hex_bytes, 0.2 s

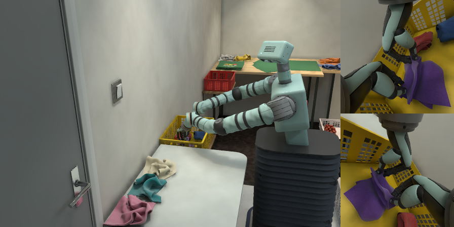R 72 905 1937, 3 100 1, -98 3 -17, 2, tips 13 34 104, 18 48 106, 3 50 104. L 44 910 1870, 3 100 -2, 71 -3 -70, 1, tips 14 -25 105, 18 -40 105, 3 -38 105. Base. Camera 997, -1 36 93, 100 3 0

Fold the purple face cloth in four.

7FF80D7B9800800800FFE8008008008008008008008008007FF80A7BB800800800FFF800800800800800800800800800800800800
